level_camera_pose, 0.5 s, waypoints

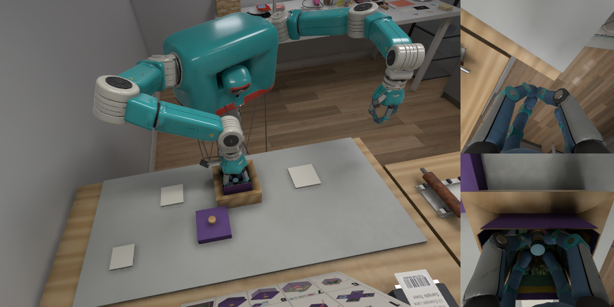R -42 664 521, 0 100 1, 59 -1 81, 29, tips 0 -21 123, 21 0 124, 0 21 124, -21 0 124. L 447 568 670, 0 100 0, -100 0 6, 0, tips 0 5 123, 9 0 123, 0 -9 123, -46 0 123. Base. Camera 729, -6 72 69, 100 9 0
R489666380500600501559499581029t500500500i500500500m500500500r500500500 L612642417500600500400500506000t500500500i500500500m500500500r500500500 B500500500

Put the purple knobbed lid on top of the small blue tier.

R488650377500600501559499581038t500495500i505500499m500505499r495500499 Lt500498499i497500498m500501500
